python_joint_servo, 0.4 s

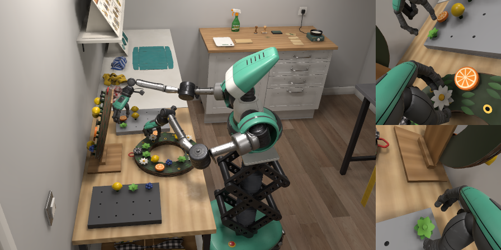R joints 82 26 -32 36 67 -78 -49, 703 -289 92, 0 0 -100, 70 71 0, 62, tips 15 8 124, 24 85 125, 6 85 125, -10 40 66, -21 39 59. L joints 80 11 -74 88 48 -72 40, 534 -126 66, 1 0 -100, -82 57 -1, 41, tips 15 -17 124, 24 -73 126, 6 -73 125, -10 -42 56, -22 -42 51. Torso joints 230. Base. Camera 583 1560 1271, -12 -82 -56, -99 13 2
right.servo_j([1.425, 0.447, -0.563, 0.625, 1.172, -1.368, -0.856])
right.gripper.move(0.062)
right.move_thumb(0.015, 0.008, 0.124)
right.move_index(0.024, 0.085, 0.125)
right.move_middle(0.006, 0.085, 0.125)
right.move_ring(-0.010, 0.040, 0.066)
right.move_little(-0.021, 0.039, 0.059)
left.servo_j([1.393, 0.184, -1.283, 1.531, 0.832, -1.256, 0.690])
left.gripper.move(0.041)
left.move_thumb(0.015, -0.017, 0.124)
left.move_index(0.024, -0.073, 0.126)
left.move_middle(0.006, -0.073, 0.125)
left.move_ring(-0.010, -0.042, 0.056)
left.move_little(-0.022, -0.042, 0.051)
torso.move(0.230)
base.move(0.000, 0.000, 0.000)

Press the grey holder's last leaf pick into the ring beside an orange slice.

right.servo_j([1.372, 0.440, -0.555, 0.606, 1.174, -1.316, -0.894])
right.gripper.move(0.061)
right.move_thumb(0.015, 0.010, 0.124)
right.move_index(0.024, 0.084, 0.125)
right.move_middle(0.006, 0.084, 0.125)
right.move_ring(-0.010, 0.041, 0.066)
left.servo_j([1.378, 0.194, -1.319, 1.531, 0.817, -1.219, 0.707])
left.gripper.move(0.026)
left.move_thumb(0.016, -0.028, 0.122)
left.move_index(0.023, -0.067, 0.124)
left.move_middle(0.006, -0.067, 0.123)
left.move_ring(-0.010, -0.042, 0.057)
left.move_little(-0.021, -0.041, 0.052)
torso.move(0.231)
